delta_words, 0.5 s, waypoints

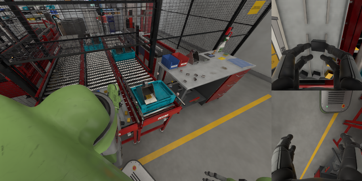R 434 673 -45, 0 100 0, -73 0 68, 126, tips 18 -74 147, 18 74 147, -18 74 147, -18 -74 147. L -187 778 532, 0 100 0, 94 0 35, 32, tips 19 25 146, 18 -24 146, -18 -18 145, -18 18 145. Base. Head 43 46. Camera 844, 0 72 70, 100 0 0

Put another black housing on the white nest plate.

R right 0 tipaway 0 L right 83 up 101 near 2 tipaway 0 close 15t500496499i500506498m500502499r500497499 B500500500
